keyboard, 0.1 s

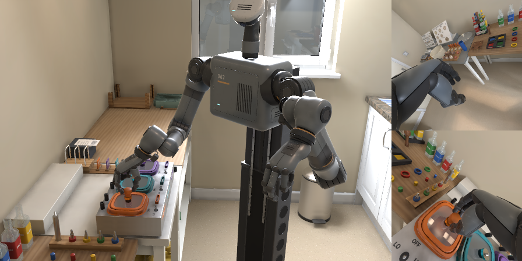R -245 753 1334, 0 100 -1, -99 0 -14, 25, tips 15 25 124, 25 68 125, 6 66 125, -13 41 59. L 215 527 929, 0 100 0, 72 0 70, 36, tips 17 -20 124, 26 -73 124, 6 -73 124, -13 -40 67. Base. Camera 1767, 0 36 93, 100 -1 0

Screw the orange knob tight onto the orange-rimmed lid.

R> w1 q11 z3 thumb 0 -2 0 index 0 2 0
